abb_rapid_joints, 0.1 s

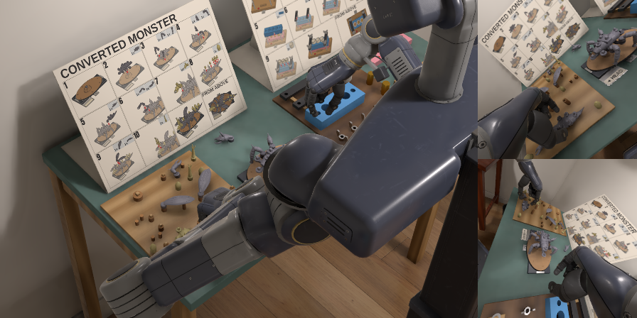R joints 58 24 -44 101 53 -99 -56, 428 -227 115, 0 0 -100, 50 87 0, 6, tips 16 32 124, 15 63 126, 6 44 75, -10 40 66, -21 39 59. L joints 60 58 -130 121 5 -71 82, 358 123 50, -1 0 -100, -99 11 1, 22, tips 15 -21 124, 15 -72 126, 7 -44 75, -10 -40 66, -21 -39 60. Torso joints 648. Base. Camera -402 787 1345, 50 -46 -73, -66 -75 1
T_ROB_R: MoveAbsJ [57.5,23.8,-44.4,101.2,52.7,-99.1,-55.9], vmax, fine, tool0;
T_ROB_R: g_MoveTo 6.4;
T_ROB_R: Set_thumb [15.9,31.8,124.2];
T_ROB_R: Set_index [15.4,62.6,125.5];
T_ROB_R: Set_middle [5.8,43.8,74.7];
T_ROB_R: Set_ring [-9.7,40.2,65.9];
T_ROB_R: Set_little [-21.2,39.4,59.3];
T_ROB_L: MoveAbsJ [59.5,58.2,-129.6,121.2,4.8,-70.6,82.3], vmax, fine, tool0;
T_ROB_L: g_MoveTo 21.7;
T_ROB_L: Set_thumb [14.7,-21.3,124.0];
T_ROB_L: Set_index [14.7,-72.2,125.7];
T_ROB_L: Set_middle [6.6,-43.8,74.6];
T_ROB_L: Set_ring [-10.0,-40.0,66.0];
T_ROB_L: Set_little [-21.0,-39.3,59.6];
Set_torso [647.7];
Set_base [0.0,0.0,0.0];

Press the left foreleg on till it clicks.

T_ROB_R: g_MoveTo 12.7;
T_ROB_R: Set_thumb [60.9,61.8,109.3];
T_ROB_R: Set_index [16.4,116.6,117.6];
T_ROB_R: Set_middle [3.8,70.8,118.7];
T_ROB_R: Set_ring [-11.7,49.2,100.9];
T_ROB_R: Set_little [-22.2,39.4,75.3];
T_ROB_L: g_MoveTo 21.5;
T_ROB_L: Set_thumb [15.2,-21.3,124.1];
T_ROB_L: Set_index [14.6,-72.0,125.7];
T_ROB_L: Set_middle [6.5,-43.9,74.7];
T_ROB_L: Set_ring [-9.8,-40.1,65.7];
T_ROB_L: Set_little [-20.6,-39.3,59.7];
Set_base [0.0,-0.1,0.0];
